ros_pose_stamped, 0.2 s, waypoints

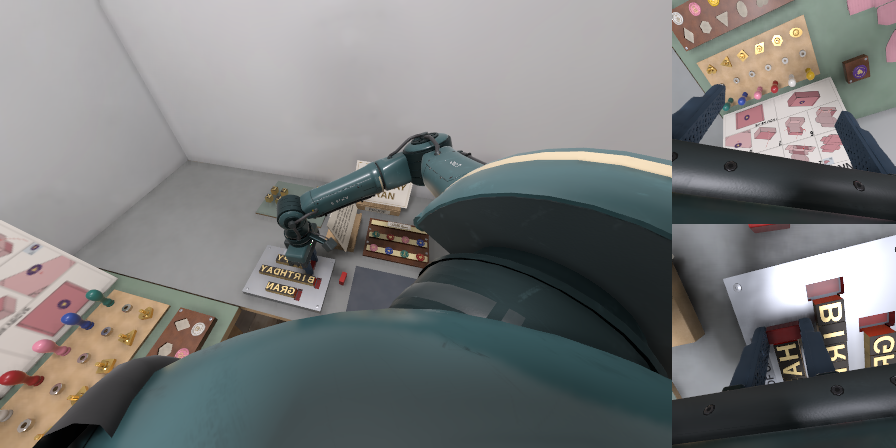R 385 -217 33, -11 -8 -99, -57 82 0, 31. L 433 392 399, 0 0 -100, 0 100 0, 110. Base. Head -41 49. Camera 88 -51 593, 49 -43 -76, -66 -75 0
right_pose: {position: {x: 0.3850, y: -0.2168, z: 0.0335}, orientation: {x: 0.299, y: -0.952, z: 0.020, w: 0.066}}
right_gripper: {position: 0.0308}
left_pose: {position: {x: 0.4330, y: 0.3924, z: 0.3994}, orientation: {x: 0.001, y: -1.000, z: 0.000, w: 0.000}}
left_gripper: {position: 0.1100}
base: {forward: 0.0000, left: 0.0000, turn_left: 0.000}
head: {pan: -0.716, tilt: 0.856}

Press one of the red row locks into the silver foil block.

right_pose: {position: {x: 0.3851, y: -0.2168, z: 0.0365}, orientation: {x: 0.299, y: -0.952, z: 0.019, w: 0.067}}
right_gripper: {position: 0.0014}
left_pose: {position: {x: 0.4329, y: 0.3922, z: 0.4002}, orientation: {x: 0.001, y: -1.000, z: 0.000, w: 0.000}}
base: {forward: -0.0002, left: -0.0001, turn_left: -0.001}
